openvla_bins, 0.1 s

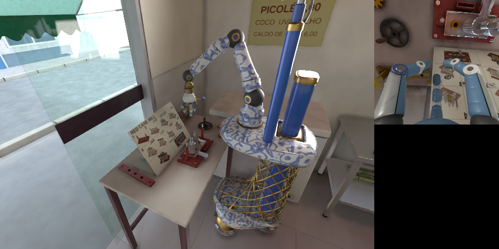R 21 -77 1194, 5 86 51, -80 34 -50, 31, tips 0 -24 146, 20 12 147, -20 12 146. Base. Camera 772, -4 -85 -53

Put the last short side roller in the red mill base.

123 123 145 128 129 129 56 128 128 128 128 128 128 128 128 128 128 128 128
